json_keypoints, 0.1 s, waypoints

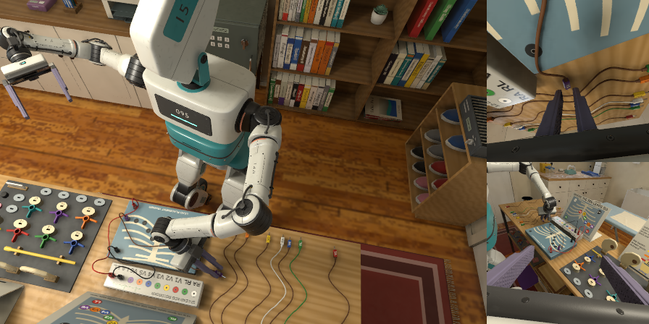R 309 -431 353, 42 79 -44, 88 -47 0, 128. L 443 277 41, -3 65 -76, -100 -4 0, 20. Base. Camera 639 459 1145, -48 -24 -84, -47 88 2
{"right": {"points": [258.8, -526.7, 405.4, 243.9, -396.7, 352.7, 374.7, -466.1, 352.5]}, "left": {"points": [446.4, 199.6, 132.5, 423.3, 276.6, 41.2, 463.0, 278.2, 41.1]}, "base": [0.0, 0.0, 0.000]}

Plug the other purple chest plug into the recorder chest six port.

{"right": {"points": [259.0, -526.1, 405.5, 244.1, -396.2, 352.8, 374.8, -465.6, 352.5]}, "left": {"points": [446.6, 201.2, 123.3, 423.4, 277.4, 31.4, 463.1, 279.0, 31.3]}, "base": [-0.3, 0.0, 0.000]}
